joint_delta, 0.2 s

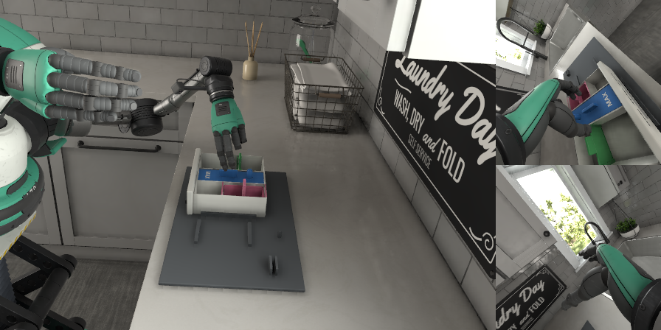R joints 123 73 -46 131 -125 92 -53, 449 -261 1345, 89 41 -17, 44 -87 21, 96, tips 15 -12 123, 21 106 124, 4 106 125, -13 107 122, -28 104 102. L joints 82 41 -34 94 90 -93 -42, 565 157 1025, 25 0 -97, -12 99 -3, 66, tips 15 -6 125, 24 -87 126, 6 -88 125, -10 -40 63, -21 -39 58. Torso joints 160. Base. Camera 619 -796 1521, 0 88 -47, 100 4 7

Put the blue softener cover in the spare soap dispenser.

R500500500500500501500500 L518537524539500481579503t500502500i500499500m500498500r500500501l500501501 B500500500
